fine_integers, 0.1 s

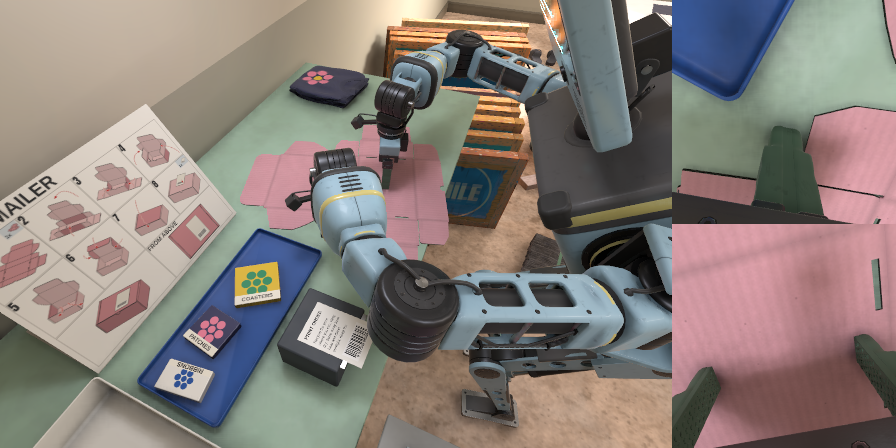R 502 -150 15, 1 0 -100, 16 -99 0, 100. L 568 111 12, 1 0 -100, 15 -99 0, 0. Base. Camera 423 593 641, 19 -63 -75, -96 -27 -2
50171,-15025,1496,-31294,-2527,-88,10003,56825,11113,1210,-31303,-2422,-178,0,0,0,0

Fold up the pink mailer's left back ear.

50195,-15043,1004,-31198,-2586,-24,10000,56732,10822,807,-31286,-2384,-89,0,-7,5,-1
